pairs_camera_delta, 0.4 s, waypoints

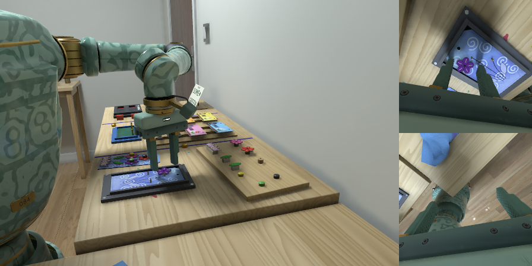R -256 11 248, 3 95 31, -30 30 -90, 110. L -82 67 662, 4 95 30, -79 21 -57, 43. Base. Camera 1103, -3 -95 -31

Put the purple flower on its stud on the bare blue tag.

R: position x=+0 y=+0 z=+0 | L: position x=+0 y=+15 z=+5 | base forward=+0 left=+0 turn_left=+0.0
